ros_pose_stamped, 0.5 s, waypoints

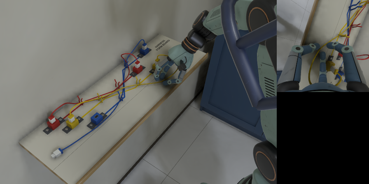R 421 -151 19, 38 41 -83, 92 -20 33, 23, tips 0 -18 144, 18 11 146, -18 10 146. Base. Camera 65 558 728, 39 -60 -70, -84 -55 0
pose: {position: {x: 0.4206, y: -0.1510, z: 0.0189}, orientation: {x: -0.716, y: -0.634, z: -0.291, w: 0.026}}
gripper: {position: 0.0234}
thumb: {thumb_x: 0.0000, thumb_y: -0.0181, thumb_z: 0.1445}
index: {index_x: 0.0179, index_y: 0.0105, index_z: 0.1460}
middle: {middle_x: -0.0175, middle_y: 0.0100, middle_z: 0.1463}
base: {forward: 0.0000, left: 0.0000, turn_left: 0.000}

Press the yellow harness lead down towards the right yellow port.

pose: {position: {x: 0.4205, y: -0.1498, z: 0.0217}, orientation: {x: -0.716, y: -0.634, z: -0.291, w: 0.026}}
gripper: {position: 0.0333}
thumb: {thumb_x: 0.0000, thumb_y: -0.0295, thumb_z: 0.1486}
index: {index_x: 0.0195, index_y: 0.0118, index_z: 0.1460}
middle: {middle_x: -0.0188, middle_y: 0.0106, middle_z: 0.1465}
base: {forward: -0.0003, left: 0.0003, turn_left: 0.000}
